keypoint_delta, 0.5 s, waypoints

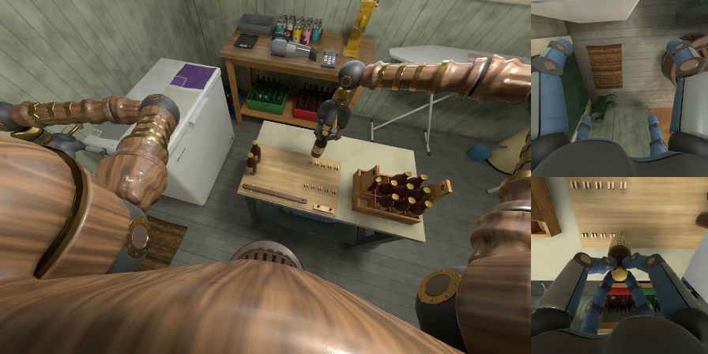R 271 632 544, 0 100 1, -50 -1 86, 19, tips 0 -19 177, 19 0 178, 0 20 178, -19 0 178. L -739 648 379, 0 100 -1, 90 0 44, 195, tips 0 110 179, 110 0 179, 0 -110 179, -110 0 179. Base. Camera 884, 0 89 46, 100 0 0

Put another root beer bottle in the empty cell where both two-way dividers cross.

R689475438495500511510501486t500522486i465500475m500466476r535500475 L501500500499501499499500499 B500500500
